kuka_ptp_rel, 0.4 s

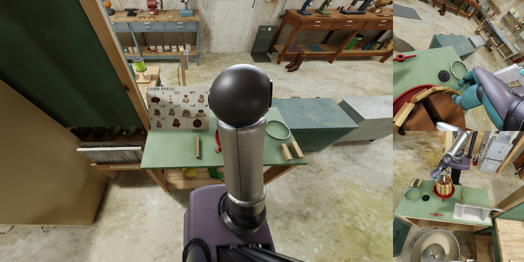R joints -30 25 -51 108 -14 31 58, 505 -174 233, -2 1 -100, 46 -89 -1, 6, tips 15 32 124, 16 60 125, 6 45 63, -10 43 56, -22 41 51. Torso joints 696. Base. Camera 15 151 772, 59 -2 -81, -3 -100 0

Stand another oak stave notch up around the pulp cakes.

PTP_REL {A1 -0.56, A2 -1.34, A3 -0.55, A4 -0.76, A5 -0.54, A6 1.77, A7 -0.39}
GRIP(5.6)
SET_middle({middle_x 0.0, middle_y -0.2, middle_z 4.5})
SET_ring({ring_x 0.0, ring_y -0.4, ring_z 5.4})
SET_little({little_x -0.2, little_y 0.1, little_z 3.6})
